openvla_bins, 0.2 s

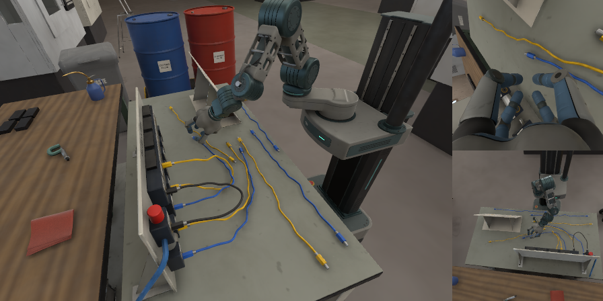R -120 -78 922, -50 33 80, 4 93 -36, 34, tips 0 -26 157, 26 0 157, 0 26 158, -27 0 158. Base. Camera 632, -6 -76 -65

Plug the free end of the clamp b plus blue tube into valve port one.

122 125 151 127 142 135 54 128 128 128 128 128 128 128 128 128 128 128 128 128 128 128
